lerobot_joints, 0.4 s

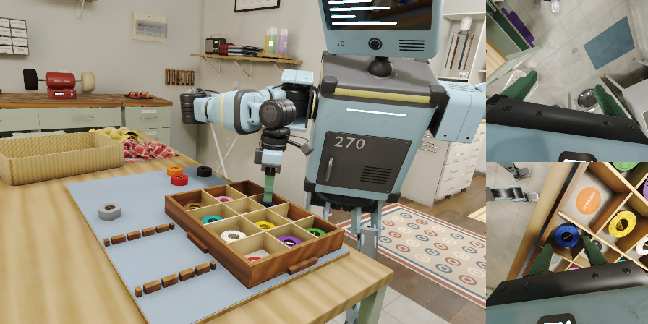R joints 101 63 -75 126 -93 96 -30, 398 -281 960, 0 0 -100, 100 4 0, 58. L joints 9 135 32 100 -46 92 -150, 418 345 1223, 0 0 -100, 0 100 0, 110. Torso joints 433. Base. Camera 1200 -236 1278, -95 -14 -29, -17 98 8
{"right_j1.pos": 100.6, "right_j2.pos": 63.3, "right_j3.pos": -74.7, "right_j4.pos": 126.4, "right_j5.pos": -92.7, "right_j6.pos": 96.5, "right_j7.pos": -30.0, "right_grip.pos": 53, "left_j1.pos": 9.4, "left_j2.pos": 134.8, "left_j3.pos": 32.1, "left_j4.pos": 100.1, "left_j5.pos": -45.6, "left_j6.pos": 92.0, "left_j7.pos": -150.4, "left_grip.pos": 100, "t1.pos": 433.1, "forward.pos": 0.0, "left.pos": 0.0, "turn_left.pos": 0.0}

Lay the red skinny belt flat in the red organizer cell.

{"right_j1.pos": 100.8, "right_j2.pos": 78.7, "right_j3.pos": -70.3, "right_j4.pos": 130.5, "right_j5.pos": -87.4, "right_j6.pos": 97.2, "right_j7.pos": -38.6, "right_grip.pos": 53, "left_j1.pos": 9.5, "left_j2.pos": 134.7, "left_j3.pos": 32.1, "left_j4.pos": 100.1, "left_j5.pos": -45.7, "left_j6.pos": 92.0, "left_j7.pos": -150.4, "left_grip.pos": 100, "t1.pos": 433.0, "forward.pos": 0.0, "left.pos": 0.1, "turn_left.pos": 0.0}
